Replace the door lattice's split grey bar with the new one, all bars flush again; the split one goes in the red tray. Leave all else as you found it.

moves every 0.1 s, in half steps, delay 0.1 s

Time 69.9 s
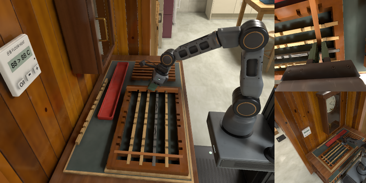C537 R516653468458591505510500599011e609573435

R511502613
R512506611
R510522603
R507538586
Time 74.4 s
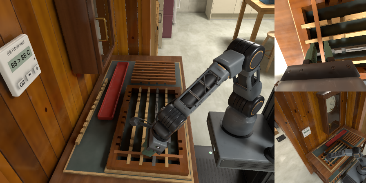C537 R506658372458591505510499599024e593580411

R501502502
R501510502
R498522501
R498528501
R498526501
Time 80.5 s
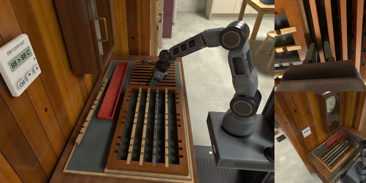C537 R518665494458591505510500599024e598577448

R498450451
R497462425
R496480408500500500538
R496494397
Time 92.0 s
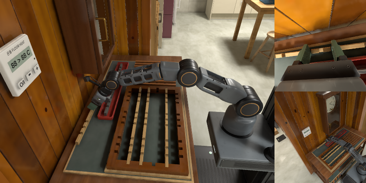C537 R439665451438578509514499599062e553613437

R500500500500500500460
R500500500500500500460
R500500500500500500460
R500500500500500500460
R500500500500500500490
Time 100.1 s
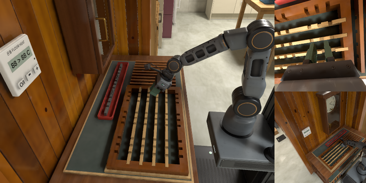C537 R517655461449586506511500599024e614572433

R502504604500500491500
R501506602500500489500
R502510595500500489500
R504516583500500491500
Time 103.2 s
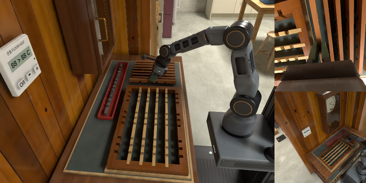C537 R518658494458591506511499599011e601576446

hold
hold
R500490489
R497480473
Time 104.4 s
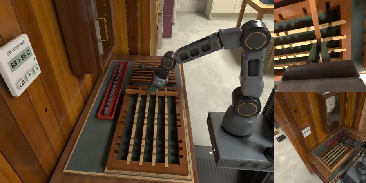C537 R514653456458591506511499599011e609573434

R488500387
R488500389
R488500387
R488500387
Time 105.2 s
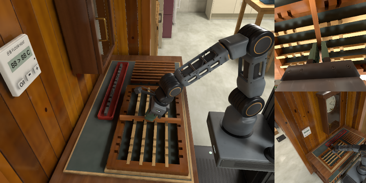C537 R509653408458591506511499599011e606573426

R488500389
R488502389
R488506394
R489510406
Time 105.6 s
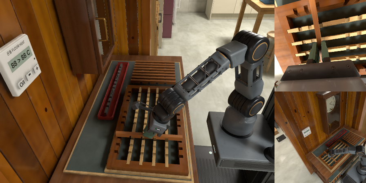C537 R507654385458591506511499599011e599576419

R493516433
R496520460
R499514483
hold
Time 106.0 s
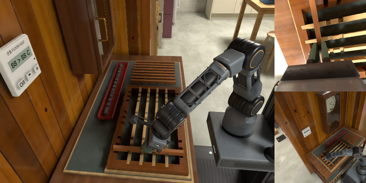C537 R505657372458591506511499599011e593579412

hold
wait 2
R501502502
R501510502
R500518500
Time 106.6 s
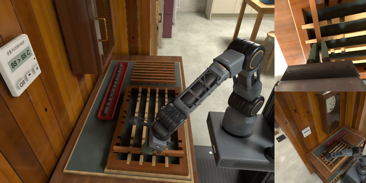C537 R506658372458591505510499599011e593580411

R500522500
R500524500
R500528500
R498528501
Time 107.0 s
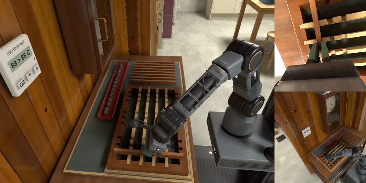C537 R505662372458590505510499599011e592580411

R498528501499500498500
R498528501
hold
R498520501
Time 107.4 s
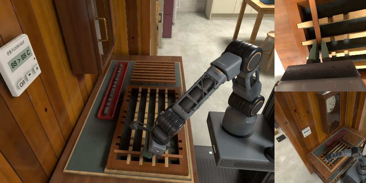C537 R505664372459591504510500599011e591581410

hold
hold
R498508501
R498500501500500500513
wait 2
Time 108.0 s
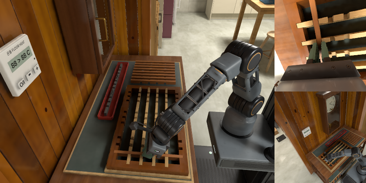C537 R505664372459591505510500599011e591581410

hold
hold
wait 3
R500484500
R501468506
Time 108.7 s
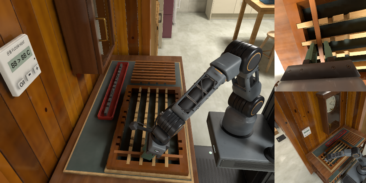C537 R505664372459591504510500599024e591581410

R504458533
R507462567
R511474594
R512488606
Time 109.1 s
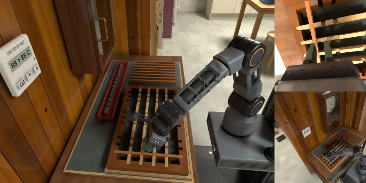C537 R506657379458591504510500599024e595578415

R512496613
R512498613
R511500615
R511502615
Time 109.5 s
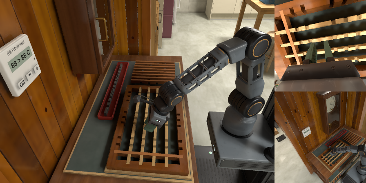C537 R509655402458591504510500599024e603574424

R512500613
R513500614
R511500615
R511500613
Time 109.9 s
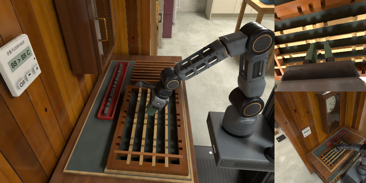C537 R511655426458591504510500599024e608573429

R511500613
R512500613
R511500615
R511500615
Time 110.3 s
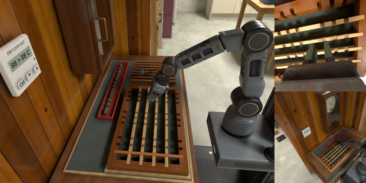C537 R514655450458591504510500599024e609573433

R511500615
R511500615
R511500613
R510504612
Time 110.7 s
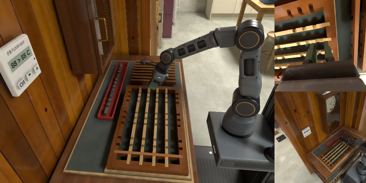C537 R517655475458591504510500599024e606574438

R509508605
R509514594503500501500
R507522567
R504526538
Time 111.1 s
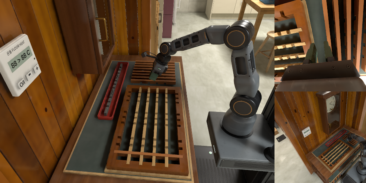C537 R519657497458591504510500599024e601576447

R500516515
R500506504
hold
hold
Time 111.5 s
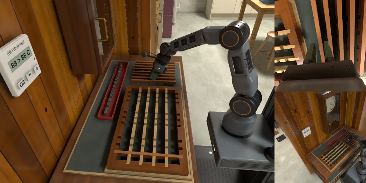C537 R520660502458591505510499599024e599578450

R500512500
R500522500
R500528500
R499526498
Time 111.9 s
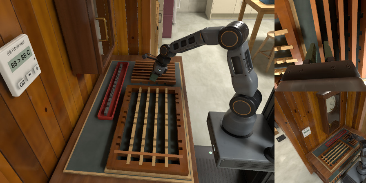C537 R519663502458591505510499599024e598578451

R499518498500502500500
hold
hold
R500498500500500500476
hold
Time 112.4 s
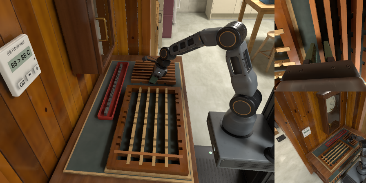C537 R519666502458591505511499599024e597579452

R500500500
hold
hold
hold
hold
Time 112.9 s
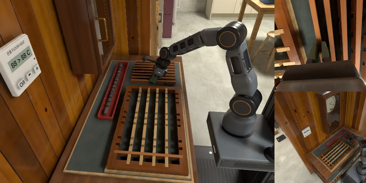C537 R519666502458591505511499599012e597579452

hold
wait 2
R500484500
R500468500
R500458500
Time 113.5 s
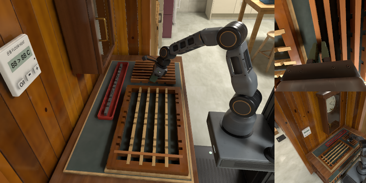C537 R519664502458591505511499599011e597579451

R500462500
R500476500
hold
hold
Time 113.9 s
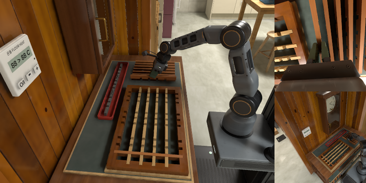C537 R519658502458591505511499599011e599577449

hold
R498488490
R498478475
R495478443
R491486414
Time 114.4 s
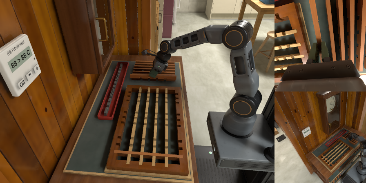C537 R519655498458591505511499599011e601577448

R489492396
R489496391
R488500387
R488500387
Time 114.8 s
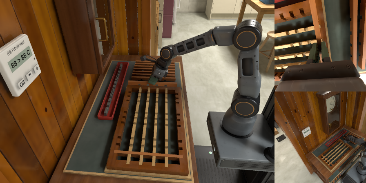C537 R517653476458591506511499599011e606574439

R488500389
R490500388
R488500389
R488500387
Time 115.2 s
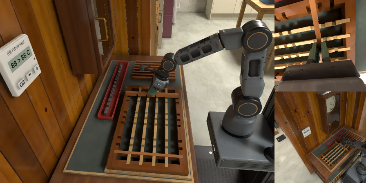C537 R514654453458591506511499599011e610572433

R488500389
R488500389
R488500387
R488500387
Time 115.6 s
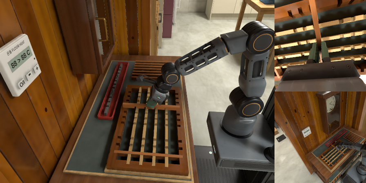C537 R512653429458591506511499599011e610572430

R488500387
R488500389
R487500390
R487500392
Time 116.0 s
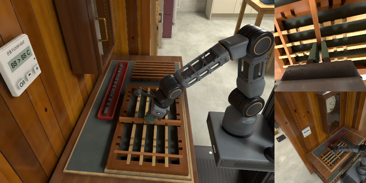C537 R509653405458591506511499599011e605573425

R489504396
R490510408
R493516433
R494520461
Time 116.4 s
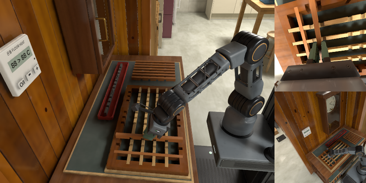C537 R507655385458591506511499599011e598576418

R497514484
hold
hold
hold
R500500500
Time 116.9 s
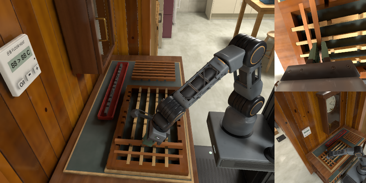C537 R506657381458591505511499599011e596578415

R502500499500498500500
R502504499
R503510501
R501516502
R500520500
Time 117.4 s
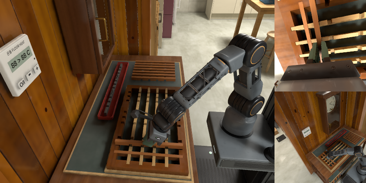C537 R507658381458591505510499599011e596578415

R500524500
R500524500
R498522501
R498518501
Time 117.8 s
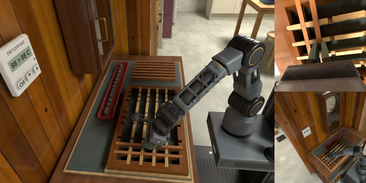C537 R507663381458591505510499599011e594579415

R498516501
R498518501
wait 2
R498508501
R500500500500500500513
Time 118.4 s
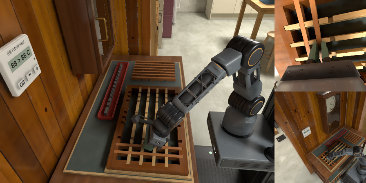C537 R507664381458591505510499599011e593579414

hold
hold
hold
hold
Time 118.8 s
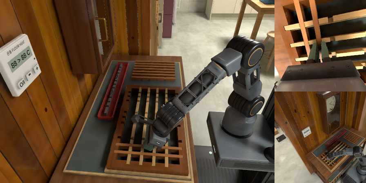C537 R507664381458591505510499599011e593579414

R498500501
hold
hold
hold
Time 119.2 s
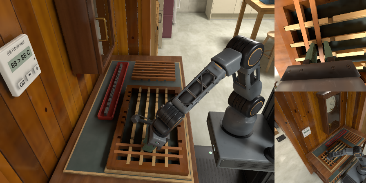C537 R506664381458591505510499599024e593579414

R500484500
R502468505
R504458533
R507460565
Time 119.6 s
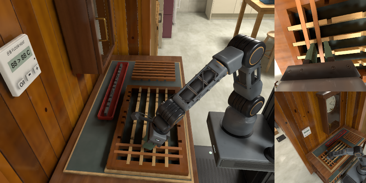C537 R507660382458591505510500600024e595578415

R510474592
R512490606
R511498613
R511500613
